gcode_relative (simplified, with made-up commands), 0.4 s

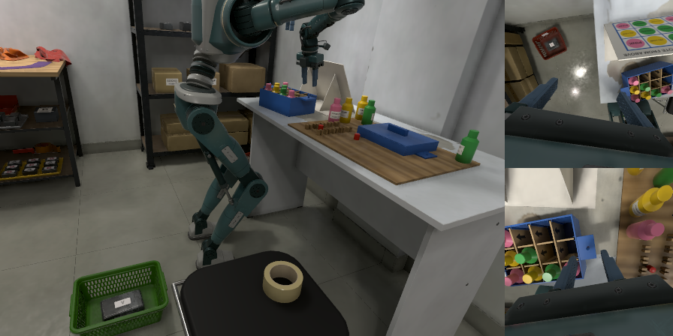R 383 -105 905, 21 9 -97, 35 -94 -1, 44. L 482 351 1108, 1 -1 -100, -26 -97 0, 110. Base. Camera -321 -1284 1119, 33 84 -43, 94 -34 7

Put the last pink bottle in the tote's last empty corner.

T1 G91 G1 X51.9 Y-91.2 Z2.9 A2.7 B-7.5 C-16.3 S44.1
